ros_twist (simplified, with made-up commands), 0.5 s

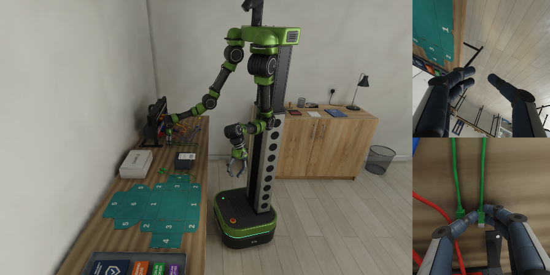R 576 -310 798, 8 1 -100, 24 97 3, 7, tips 0 -13 145, 12 10 146, -12 12 147. L 281 428 961, 33 34 -88, -94 6 -33, 22, tips 0 20 146, 12 -19 147, -12 -19 147. Base. Camera 662 1357 1706, -21 -86 -46, -97 24 -1

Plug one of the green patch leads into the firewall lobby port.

right_twist: {linear: {x: -0.005, y: 0.002, z: 0.085}, angular: {x: -0.07, y: -0.11, z: 0.00}}
right_gripper: {position: 0.000}
right_thumb: {thumb_x: 0.000, thumb_y: 0.000, thumb_z: 0.000}
right_index: {index_x: 0.000, index_y: 0.000, index_z: 0.000}
right_middle: {middle_x: 0.000, middle_y: 0.000, middle_z: 0.000}
left_twist: {linear: {x: 0.000, y: 0.000, z: 0.000}, angular: {x: 0.00, y: 0.00, z: 0.00}}
left_gripper: {position: 0.022}
left_thumb: {thumb_x: 0.000, thumb_y: 0.000, thumb_z: 0.000}
left_index: {index_x: 0.000, index_y: 0.000, index_z: 0.000}
left_middle: {middle_x: 0.000, middle_y: 0.000, middle_z: 0.000}
cmd_vel: {linear: {x: 0.000, y: 0.000}, angular: {z: 0.000}}
